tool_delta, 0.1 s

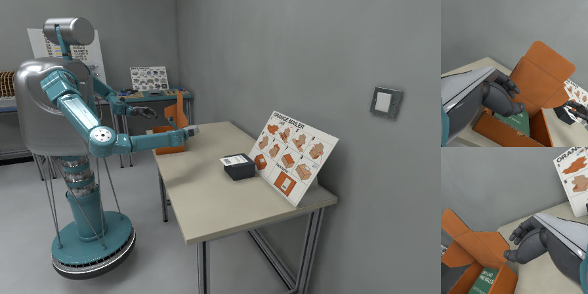R -168 419 1198, -37 25 89, 93 1 38, 24, tips 15 27 125, 21 66 125, 4 67 125. L -400 416 1408, 72 26 -64, -66 0 -75, 24, tips 16 -27 124, 21 -66 125, 4 -66 126. Base. Camera 1366, 0 40 92, 100 -1 0

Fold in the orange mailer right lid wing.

R508505530499499500501t500500500i500500500m500500501 L500500500500500500501t500500500i500501501m500499500 B500500500
